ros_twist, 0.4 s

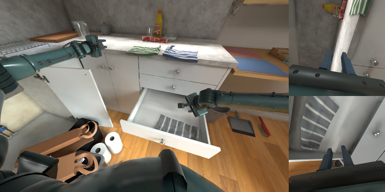R 537 -165 703, 51 2 -86, 73 52 45, 26. L 744 422 973, 99 -10 -8, -8 2 -100, 26. Base. Head 12 42. Camera 111 18 1142, 73 15 -67, 21 -98 0

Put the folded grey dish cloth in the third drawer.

right_twist: {linear: {x: -0.002, y: 0.001, z: -0.001}, angular: {x: -0.01, y: 0.01, z: 0.00}}
right_gripper: {position: 0.030}
left_twist: {linear: {x: -0.002, y: -0.003, z: -0.002}, angular: {x: 0.00, y: 0.02, z: 0.00}}
left_gripper: {position: 0.030}
cmd_vel: {linear: {x: 0.000, y: 0.000}, angular: {z: 0.000}}
head: {pan: 0.00, tilt: 0.00}
